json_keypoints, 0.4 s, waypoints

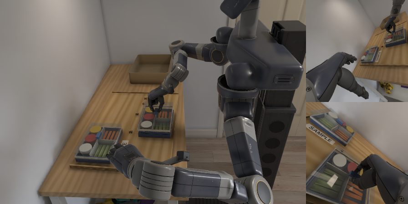R 403 -93 102, 2 -1 -100, 100 -4 2, 3, tips 16 34 124, 17 59 126, 7 45 63, -10 43 56, -22 41 51. L 403 438 248, 26 -31 -91, -59 70 -41, 96, tips 15 12 123, 21 -106 124, 4 -106 125, -13 -107 122, -28 -104 102. Base. Camera 230 926 788, 15 -84 -52, -99 -14 -6
{"right": {"points": [400.9, -91.0, 222.0, 391.8, -92.2, 101.8, 415.0, -93.1, 102.3], "thumb": [15.6, 33.7, 124.3], "index": [16.8, 59.1, 125.7], "middle": [6.7, 44.6, 63.0], "ring": [-10.1, 43.0, 55.7], "little": [-21.8, 41.5, 50.9]}, "left": {"points": [372.2, 475.9, 357.8, 369.1, 478.9, 224.6, 437.4, 397.8, 271.7], "thumb": [15.0, 12.0, 123.1], "index": [21.1, -105.7, 124.2], "middle": [4.0, -106.2, 125.3], "ring": [-12.5, -106.9, 121.5], "little": [-28.1, -104.4, 102.2]}, "base": [0.0, 0.0, 0.000]}

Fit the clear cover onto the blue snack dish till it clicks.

{"right": {"points": [400.3, -91.3, 217.4, 392.8, -92.6, 97.2, 412.8, -93.4, 97.6], "thumb": [17.2, 49.6, 119.0], "index": [18.7, 43.5, 120.0], "middle": [6.6, 44.1, 63.2], "ring": [-10.4, 42.5, 55.8], "little": [-21.2, 41.0, 51.4]}, "left": {"points": [371.9, 475.6, 358.0, 368.8, 478.6, 224.8, 437.1, 397.5, 271.9]}}
